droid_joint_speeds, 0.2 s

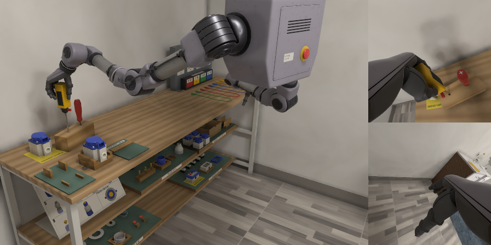R joints 9 15 93 -22 -115 110, 391 -467 872, 4 -2 -100, -50 -87 0, 96, tips 15 -12 123, 26 105 124, 5 106 125, -16 106 122, -40 102 103. L joints 53 12 53 -4 -71 22, 717 434 1019, 2 -3 -100, -88 -48 0, 35, tips 15 -22 124, 23 -72 125, 5 -73 125, -13 -67 121, -32 -66 109. Torso joints 499. Base. Camera -620 908 1455, 70 -60 -39, -65 -76 1

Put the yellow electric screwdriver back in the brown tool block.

[0.00, 0.00, 0.00, 0.00, 0.00, 0.00, 0.00, 0.000, 0.000, 0.000, 0.000, 0.000, 0.000, 0.000, 0.000, 0.000, 0.000, 0.000, 0.000, 0.000, 0.000, 0.000, -0.04, 0.00, 0.00, 0.00, 0.04, 0.01, 0.79, 0.000, 0.000, 0.000, 0.000, 0.000, 0.000, 0.000, 0.000, 0.000, 0.000, 0.000, 0.000, 0.000, 0.000, 0.000, 0.000, 0.000, 0.000, 0.00]
